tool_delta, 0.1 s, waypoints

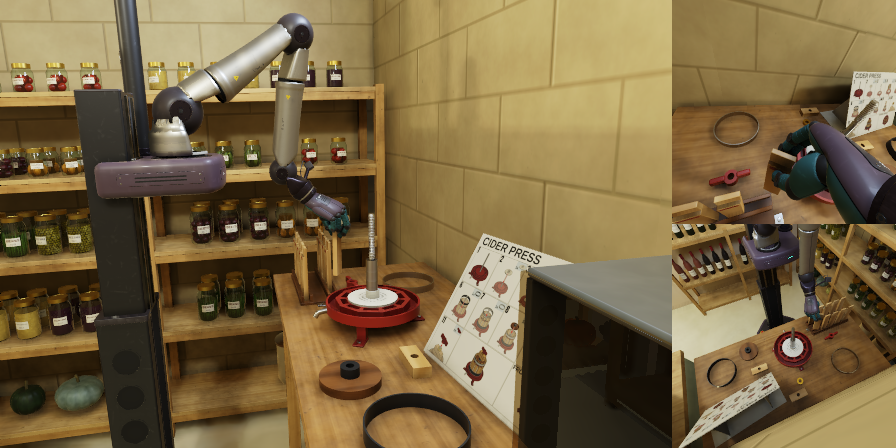R -6 301 1356, 15 91 38, 93 0 -37, 12, tips 15 32 124, 24 59 125, 6 59 125, -10 40 63, -22 40 57. Base. Camera 515, -1 20 98, 100 3 0

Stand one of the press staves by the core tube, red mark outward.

R492529487470500567498t500502499i500499500m500499500r500500500l500500500 B500500500
